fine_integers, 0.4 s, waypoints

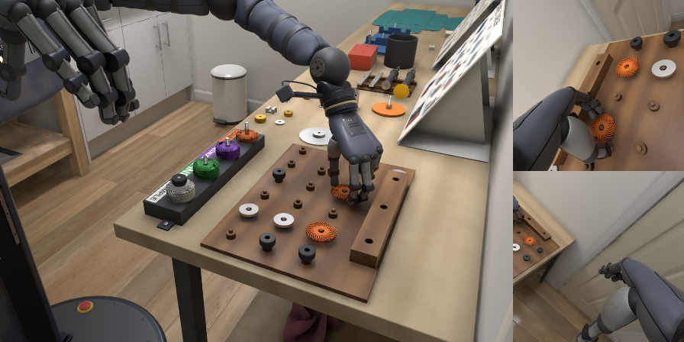R 440 -278 331, 0 0 -100, 100 0 0, 96, tips 15 -12 123, 21 106 124, 4 106 125, -13 107 122, -28 104 102. L 672 109 28, 0 0 -100, -64 76 0, 47, tips 16 -15 125, 24 -79 126, 6 -75 126, -10 -40 66, -21 -39 60. Base. Camera 703 -587 472, -24 83 -51, 96 27 -1
43963,-27768,33132,-22214,-22208,1,9600,1494,-1205,12306,2111,10565,12424,395,10633,12532,-1255,10669,12163,-2815,10436,10223,67223,10856,2765,10755,-29468,-19,4713,1553,-1510,12462,2400,-7902,12589,647,-7545,12561,-1009,-4028,6598,-2111,-3881,5963,0,0,0

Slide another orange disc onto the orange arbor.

43966,-27760,33131,-22218,-22214,-9,9600,1492,-1200,12307,2112,10562,12425,393,10631,12533,-1256,10666,12164,-2815,10434,10224,67180,10906,3259,10765,-29465,-26,4353,1471,-1495,12462,2400,-7057,12591,647,-7598,12511,-1016,-4024,6602,-2077,-3885,5973,3,0,3
